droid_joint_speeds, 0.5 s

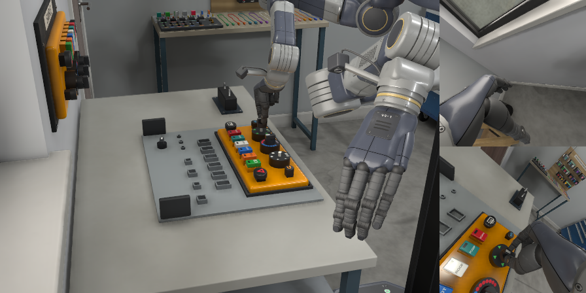R joints 35 97 -112 110 79 -102 165, 390 -238 97, 1 0 -100, 1 -100 0, 4, tips 15 32 124, 16 58 126, 7 45 63, -10 43 56, -22 42 51. L joints -1 82 58 91 -58 -93 -35, 473 505 282, 0 0 -100, -73 -68 0, 96, tips 15 12 123, 21 -106 124, 4 -106 125, -13 -107 122, -28 -104 102. Torso joints 608. Base. Camera 785 1051 673, -18 -88 -45, -98 21 -1

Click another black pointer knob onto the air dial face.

[0.00, -0.01, -0.01, -0.01, -0.01, 0.01, -0.01, 1.00, 0.000, 0.000, 0.000, 0.000, 0.000, 0.000, 0.001, 0.000, 0.004, 0.000, 0.000, 0.000, 0.001, -0.002, 0.002, 0.00, 0.00, 0.00, 0.00, 0.00, 0.00, 0.00, 0.00, 0.000, 0.000, 0.000, 0.000, 0.000, 0.000, 0.000, 0.000, 0.000, 0.000, 0.000, 0.000, 0.000, 0.000, 0.000, 0.000, 0.000, 0.000, 0.000]
